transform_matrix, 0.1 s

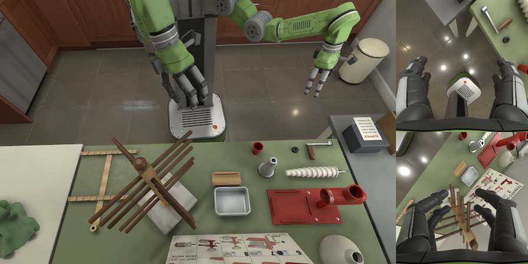R 597 -54 426, 29 25 -92, 70 60 38, 49, tips 18 -33 147, 18 33 147, -18 33 147, -18 -33 147. L 402 489 210, 15 13 -98, 71 -71 2, 126, tips 18 74 147, 18 -74 147, -18 -74 147, -18 74 147. Base. Camera 953 -60 854, -50 4 -86, 11 99 -2
right matrix: -0.647 0.704 0.294 0.597 0.762 0.599 0.246 -0.054 -0.003 0.383 -0.924 0.426; gripper: 0.049; thumb: 0.018 -0.033 0.147; index: 0.018 0.033 0.147; middle: -0.018 0.033 0.147; ring: -0.018 -0.033 0.147
left matrix: 0.691 0.707 0.151 0.402 0.695 -0.707 0.127 0.489 0.196 0.017 -0.980 0.210; gripper: 0.126; thumb: 0.018 0.074 0.147; index: 0.018 -0.074 0.147; middle: -0.018 -0.074 0.147; ring: -0.018 0.074 0.147
base: 0.000 0.000 0.000

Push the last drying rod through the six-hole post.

done
